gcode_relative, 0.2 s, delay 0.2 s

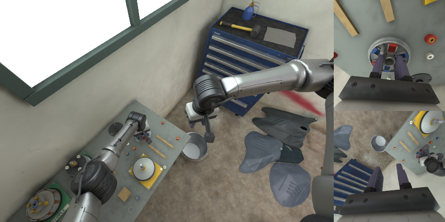R 400 -230 348, 0 0 -100, 16 99 1, 35. L 581 -26 33, 1 0 -100, 0 100 0, 29. Base. Head -24 59. Camera 222 -28 824, 47 -21 -85, -41 -91 0

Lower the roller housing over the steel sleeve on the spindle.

T2 G91 G1 X-17.0 Y5.0 Z30.6 A0.0 B0.0 C0.0 S22.3
